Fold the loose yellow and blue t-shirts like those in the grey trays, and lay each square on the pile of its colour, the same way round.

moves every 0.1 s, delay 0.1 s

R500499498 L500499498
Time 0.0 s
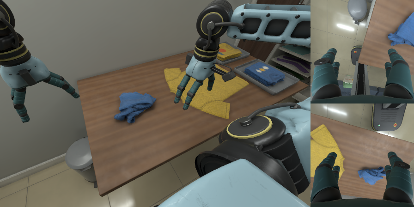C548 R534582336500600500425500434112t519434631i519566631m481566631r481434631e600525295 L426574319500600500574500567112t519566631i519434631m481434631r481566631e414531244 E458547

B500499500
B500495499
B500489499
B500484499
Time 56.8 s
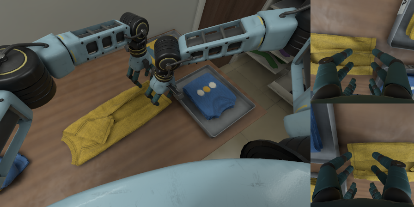C561 R507621325495600506422500437045t519470631i519530631m481530631r481470631e582543315 L489621346505600493578501563043t518529631i519471631m481471631r481530631e439553290 E486560

R504529503498500498500 L504529498
R504525502498500498500 L503525498503500501500
R502517501 L502516498502500501500
L500508498
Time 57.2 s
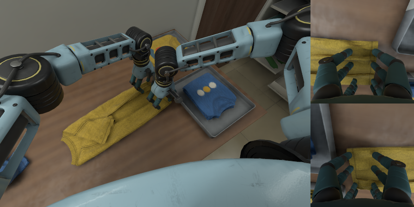C561 R508630326498600503422500437045t519470631i519530631m481530631r481470631e580547316 L490630346503600496578500563043t518529631i519471631m481471631r481530631e441557290 E486560

hold
hold
R500499499 L499499499
hold
hold
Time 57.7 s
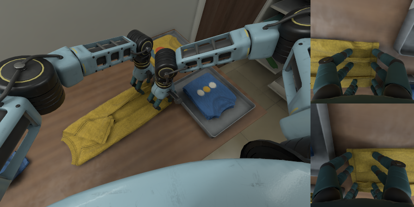C561 R509631326498600503422500437045t519470631i519530631m481530631r481470631e580548316 L490631346502600497578500563043t518529631i519471631m481471631r481530631e441557290 E486560

hold
R499500499 L500500498
R499501499 L500501498
R499502499 L499502498
R500503499 L499503499
R500503499 L499503499
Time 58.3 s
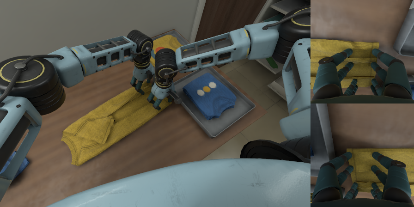C561 R508631326498600503422500437044t519470631i519530631m481530631r481470631e580548316 L490631346503600497578500563043t518529631i519471631m481471631r481530631e441558290 E486560

R500503499 L500503498
R499503499 L500503498t500501500
R499503499
Rm500501500 Li500499501
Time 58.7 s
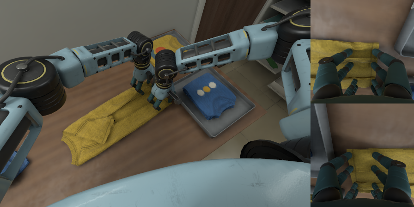C561 R508632327498600503422500437044t519470631i519530631m481530631r481470631e580549316 L490632346502600497578500563043t519530631i519471631m481471631r481530631e442558290 E486560

Ri500501500 Lr500501500
Rt500501499r500499500
hold
Li500498501
Lt500501500r500501501
hold
Ri500501501
Rt500500501
hold
Ri500499500m500499500r500501500 Lt500499500i500501500m500501500r500498499
Rt500510497i500484496m500484496r500516496 Lt500492499i500512498m500512498r500487497
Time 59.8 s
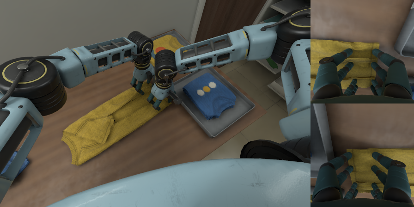C561 R508632327498600503422500437044t519470631i519530631m481530631r481470631e580549316 L490632346502600497578500563043t519530631i519471631m481471631r481530631e442558290 E486560

Rt500519494i500471490m500470490r500530490 Lt500486496i500522493m500522494r500477493
Rt500523492i500466486m500466486r500534486 Lt500483495i500527491m500526491r500474491
R500502499t500514497i500480493m500481493r500520493 Lt500489497i500517495m500515495r500485495
R500501499t500504501i500496501m500494500r500506500 Lt500496500i500505500m500504500r500496500
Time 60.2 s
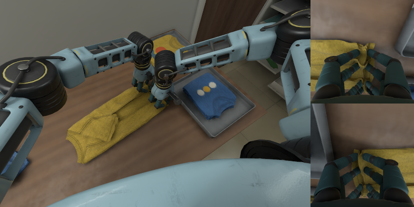C561 R508633326498600503422500437003t519487626i519506624m481509625r481491625e580549316 L491632346502600497578500563006t519514627i519492625m481490626r481510626e442558290 E486560

Rt500501502i500501502m500498501r500502501 L499500498t500500502i500497503m500499502r500501502
R500501499t500499502i500502503m500500502r500500502 L499501498t500501503i500495504m500497503r500502503
R500502499i500503503m500501502r500499502 L499502499t500501502i500495503m500496502r500503502
R500503499t500498502i500504503m500502502r500498502 Lm500497502r500503502
Rm500502502r500497502 L499503499
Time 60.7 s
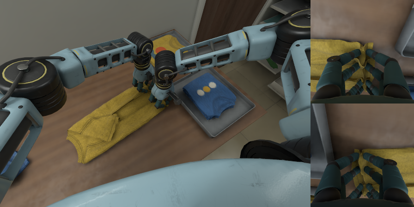C561 R509633327498600503422500437006t519487629i519509628m481511628r481490628e580549316 L490632346503600497578500563009t519515629i519489628m481487629r481512629e442558290 E486560

Ri500503502m500502502 Lt500502501i500496502m500498501
Ri500504501m500502501r500497501 Lm500498501r500502501
R500503500t500495501i500507501m500505501r500494501 Lt500504501i500493502m500496501r500505501
Rt500491502i500512502m500510502r500489502 Lt500508502i500489503m500492502r500509502
R500502500t500488502i500514503m500513502r500487502 L499502499t500510501i500486502m500489501r500512501
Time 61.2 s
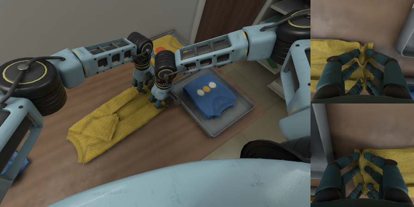C561 R508632327498600503422500437013t518485629i519514629m481514630r481485630e580549317 L490632346503600497578500563013t519516630i519487629m481483630r481516630e442558291 E486560

Rt500489502i500513502m500512501r500488501 Lt500510501i500486502m500490501r500511501
Rt500490502i500512502m500511501r500490501 Lt500509501i500487502m500492500r500509501
Rt500492501i500511501m500509500r500493500 Lt500507501i500488502m500494500r500506501
R500503499t500493501i500509501r500496500 Lt500506501i500489502
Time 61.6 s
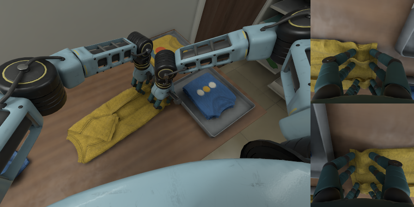C561 R508632327498600503422500437033t518475631i519524631m481526631r481473631e580549317 L490632346502600497578500563031t519525630i519478630m481474631r481527631e442558290 E486560

Rt500498500i500503501m500501500r500501500 Lt500503501i500496501m500499500r500500499
Rt500509498i500487497m500486497r500514497 Lt500491498i500513497m500516496r500484496
R500502499t500520494i500472490m500471490r500529490 Lt500481493i500528489m500531488r500469488
Rt500528488i500461480m500460480r500539480 Lt500473488i500539479m500540479r500460479
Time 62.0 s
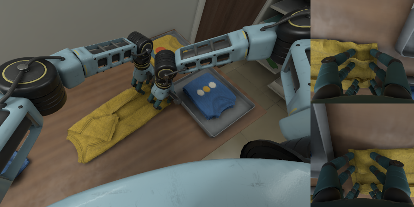C561 R508632327498600503422500437018t518482629i519516628m481517629r481483629e580549316 L490632346502600497578500563016t519518628i519486628m481485628r481515628e442558290 E486560

Rt500523490i500468482m500468482r500532482 Lt500479491i500530484m500530484r500471484
R500501499t500512496i500483492m500482492r500518492 Lt500490498i500514494m500517493r500484493
Rt500507499i500490497m500489497r500510497 L500501498t500495500i500507498m500509497r500491497
R499502499t500503501i500495500m500494500r500505500 Lt500497501i500503500m500505499r500495499
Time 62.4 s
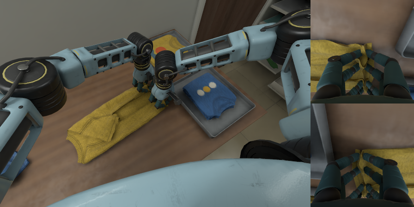C561 R509633326498600503422500437003t518489627i519508626m481509627r481491627e580549316 L490633346503600497578500563001t519512627i519494626m481491627r481510627e442558290 E486560

Rt500502501i500498501m500497500r500502500 Lt500499501i500501501m500502500r500497500
Rt500501501i500500501m500499501r500500501 Lt500501501i500499502m500500501r500500501
Rt500500501i500501501m500500501r500500501 L499503499t500501501i500498502m500499501r500501501
Rt500498501i500503501m500503501r500498501 Lt500503502i500495503m500497502r500503502
Rt500495502i500507503m500506502r500494502 Lt500505502i500491503m500494502r500506502
Rt500493502i500509503m500509502r500492502 Lt500507503i500489504m500492503r500508503
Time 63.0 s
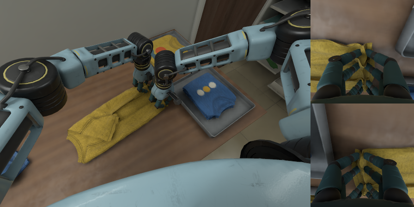C561 R508633327498600503422500437006t518488629i519510628m481511629r481489629e580549317 L490633346502600497578500563004t519512629i519492628m481488629r481512629e442558290 E486560

Rt500492502i500509503m500508502r500492502 L500503499t500507502i500488503m500493502r500507502
Rt500492502i500510502m500508502r500494501 Lt500508503i500488504m500494502r500506502
Rt500497501i500503501m500501501r500501500 L500503499t500503501i500496502m500500501r500501500
Rt500504500i500494499m500493499r500509498 L499503499m500502500r500499500
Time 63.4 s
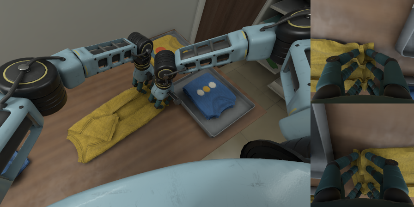C561 R508632327498600503422500437016t518483630i519516630m481517630r481481631e579549317 L490632346502600497578500563014t519516630i519486629m481482631r481518631e442558291 E486560

R500503500t500510497i500484495m500484494r500518494 L499503499t500496499i500506498m500510497r500490497
Rt500516494i500477490m500476489r500525489 Lt500491497i500512495m500516493r500484494
Rt500515493i500478488m500477488r500523488 L499502499t500487495i500519492m500521490r500478491
Rt500511496i500483492m500483492r500517492 Lt500482491i500526485m500526484r500473484
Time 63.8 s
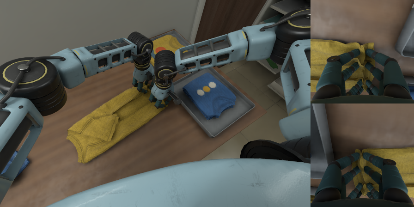C561 R508633327498600503422500437002t518489628i519508628m481509628r481491629e579549316 L490633346502600497578500563003t519511629i519492627m481491628r481510628e442558290 E486560

Rt500513494i500480489m500480489r500520489 L499501499t500482491i500526484m500528483r500472483
Rt500519490i500473482m500472482r500528482 Lt500480489i500528481m500531479r500470479
R500502499i500472482m500471482 L499502499t500479489r500469479
Rm500472482 Li500529480
R500503499t500518491i500473483m500472483 L499502499
Rm500473483r500527483 L499503499m500531479
Ri500474483
Li500528480
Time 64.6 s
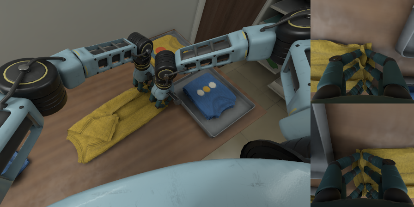C561 R508633327498600503422500437001t518490628i519507628m481509628r481491629e580549316 L490633346503600497578500563000t519510628i519494627m481491628r481509628e442558290 E486560

Rt500520490i500472481m500471481r500529481 L499502499
Rt500521488i500470478m500469478r500531478 Li500529480
Rt500522488i500469478m500468478r500532478 L499503499m500532478r500469478
hold
hold
L499502499
hold
hold
R500502499 L499503499
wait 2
R498499498 L498499498
R497495497 L496495496
R495489495 L494489494t500479488
R493483493 L491483492r500468478
R490477491 L489477490
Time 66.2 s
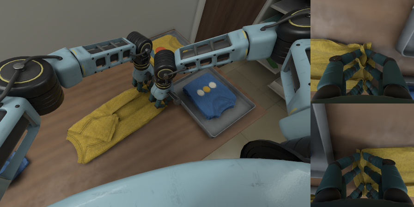C561 R508630325498600503422500437001t518490628i519507628m481509628r481491629e579548316 L489631344502600497578500563000t519510628i519494627m481491628r481509628e438556290 E486560

R487474489500501501500 L486473488
R484471487 L484471486
R481469484 L481469484
R479468482 L478468482
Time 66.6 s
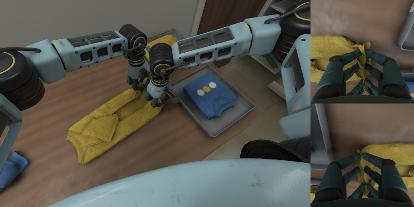C561 R503621322497600503422500438001t518490628i519507628m481509628r481491629e577544316 L485622341503600497578500563000t519510628i519494627m481491628r481509628e429550289 E486560

R476469480 L476468480
R474471478 L475471479
R473474477 L474473478
R472477476500499500500e470485502 L473477477
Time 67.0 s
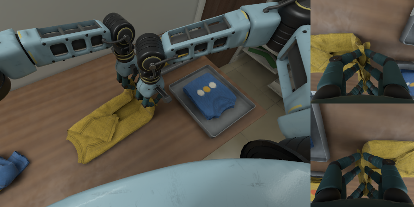C561 R495611315497600503422500438001t518490628i519507628m481509628r481491629e570540318 L477611334503600497578500563000t519510628i519494627m481491628r481509628e417544285 E486560

R471480475e470488502 L471480475
R469483474500498500500e467491501 L470482474
R468485473500498500500e466493500 L469484474
R468489472500498500500 L468489474i500529479
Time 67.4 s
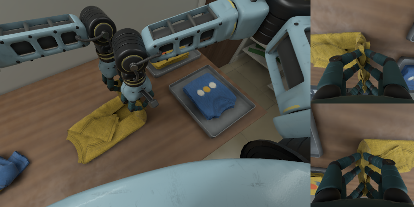C561 R485604307497600503423500437001t518490628i519507628m481509628r481491629e558536318 L467604326503600497578499563000t519510628i519494627m481491628r481509628e405540278 E486560

R468494472500498500500 L468494473500500500500
R468501472501497499500 L468501473500500499500
R468507473501496498500 L469507473501500498500
R468512473502496498500 L469513473501500498500
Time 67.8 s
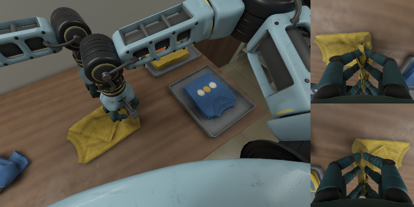C561 R474602298499600504425502434001t518490628i519507628m481509628r481491629e544535317 L456602317504600498578498563000t519510628i519494627m481491628r481509628e394540268 E486560

R469516473502496498500 L469516474501500498500
R471519474502496499500 L471519475501500498500
R473521475502496499500 L473520476501500498500
R475523477502496499500 L476523478501500498500
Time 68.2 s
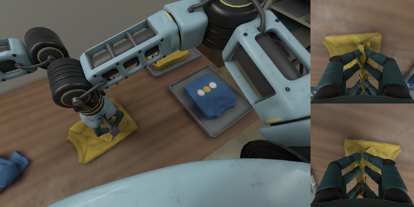C561 R463608289502600506428505431001t518490628i519507628m481509628r481491629e530538312 L445608309507600500578495563000t519510628i519494627m481491628r481509628e385544256 E486560

R476524479502496498500 L477525479501500499500e484509470
R479525481 L479525482501500499500e486508472
R482525483501497499500r500532477 L482525484501500499500e489509476
R486523486501498499500 L486523487501500499500e492509481
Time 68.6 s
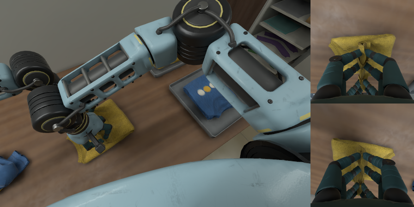C561 R454616282504600508431508428001t518490628i519507628m481508628r481491629e519542307 L437616302509600502577492563000t519510628i519494627m481491628r481509628e380547247 E486560

R489520489501498499500 L489521489501500499500
R492516491501498500500 L492516491
R494512493 L494512493
R497507496 L497507496501500500500
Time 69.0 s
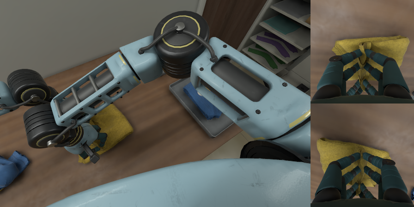C561 R450624279505599509433510426001t518490628i519507628m481508628r481491629e514546303 L433624299510599503577490563000t519510628i519494627m481492628r481509628e378550242 E486560

hold
R501501499
hold
hold
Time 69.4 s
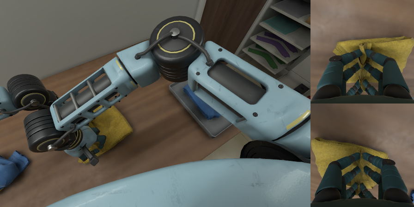C561 R449625278505599509433510426001t518490628i519507628m481508628r481491629e513547303 L432625298510599503577490562000t519510628i519494627m481492628r481509628e378550241 E486560

R501499499
hold
hold
R502499500 L503500500
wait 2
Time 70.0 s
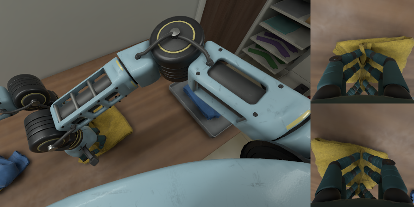C561 R450625278505599509433510426001t518490628i519507628m481508628r481491629e513547303 L433626298510599503577490562000t519510628i519494627m481492628r481509628e378550242 E486560

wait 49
R502501498500500499500t500519490i500473482m500472482r500529481 Lt500481490i500525483m500528482r500472482
R502502498t500507497i500489494m500488494r500513493 L502500499t500494497i500509495m500512494r500487494
R501502498499501501500t500493502i500508502m500507502r500494501 L502500499499500501500t500507502i500491502m500493501r500506501
R501500499498502503500t500489503i500514503m500512503r500488503 L502500499498500503500t500511503i500485504m500487503r500512503
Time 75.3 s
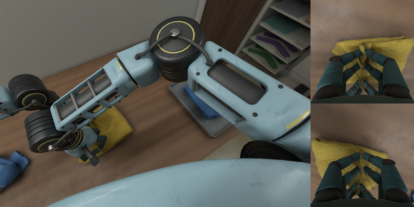C561 R450626278505599509433510426002t518489629i519507628m481509628r481490629e513547303 L433626298510599503577490562001t519511628i519494627m481491628r481509629e378550242 E486560

R501499500498503504500t500483503i500520503m500519503r500482503 L501500500497500504500t500517503i500478504m500481503r500519503
R502499500497503504500t500491501i500513502m500512502r500488502 L501499500497500504500t500509502i500487503m500488502r500513502
R502500500497503504500t500491500i500512500m500512500r500489500 L502499500497500504500t500509500i500488500m500489500r500511500
R502500499496503505500t500497500i500505500m500505500r500495500 L502499500496500505500t500504500i500495500m500495500r500505500
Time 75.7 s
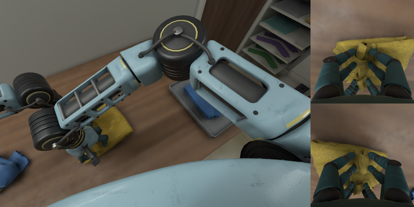C561 R450626278501600506430505428033t518475631i519524631m481524631r481476632e515547305 L433626298506600500578495563033t519525632i519476631m481475631r481525631e379550245 E486560

R502500499496503505500t500493500i500508500m500508500r500492500 L502500500496500505500t500508500i500492500m500492500r500507500
R502499500496503505500i500505500m500505500r500495500 L501500500496500506500t500505500i500495500m500495500
R501500500496503505500t500493500i500507500m500507500r500493500 L502500500496500505500t500507500i500493500m500493500r500507500
R501501500496503505500t500495500i500505500 L501500499496500505500
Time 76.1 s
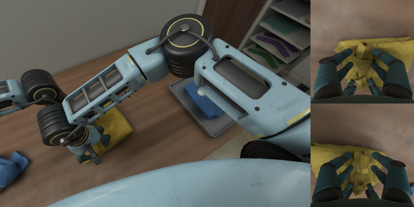C561 R450626278496600501428498431047t518468631i519531631m481531631r481469631e519548307 L433626298500600495578503563048t519532631i519468631m481468631r481531631e381549250 E486560

R501501500496502505500m500504500 L502500499496500504500r500504500
R502501500497501504500 L501501499497500504500
hold
hold
